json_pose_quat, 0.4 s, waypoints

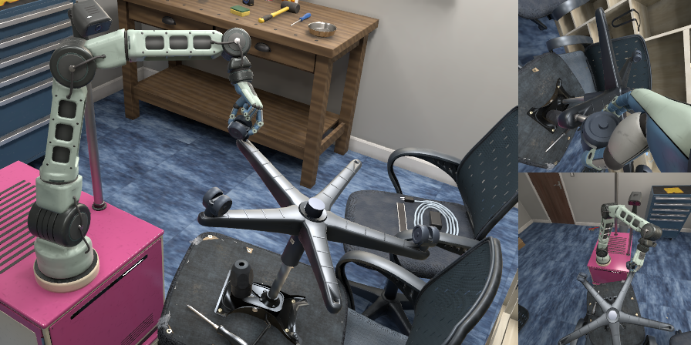R 661 248 1129, -12 -50 -86, 96 16 -23, 47, tips 14 10 105, 19 69 105, 5 70 105, -9 36 47, -18 35 42. Camera 1364 -903 1864, -41 73 -55, 85 52 7
{"arm": {"position": [0.661, 0.248, 1.129], "rotation": [0.110, 0.599, 0.755, -0.243], "gripper": 0.047, "thumb": [0.014, 0.010, 0.105], "index": [0.019, 0.069, 0.105], "middle": [0.005, 0.070, 0.105], "ring": [-0.009, 0.036, 0.047], "little": [-0.018, 0.035, 0.042]}}

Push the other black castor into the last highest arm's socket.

{"arm": {"position": [0.661, 0.258, 1.129], "rotation": [0.175, 0.568, 0.743, -0.308], "gripper": 0.032, "thumb": [0.015, 0.047, 0.094], "index": [0.017, 0.051, 0.102], "middle": [0.005, 0.052, 0.101], "ring": [-0.009, 0.036, 0.046], "little": [-0.018, 0.035, 0.043]}}
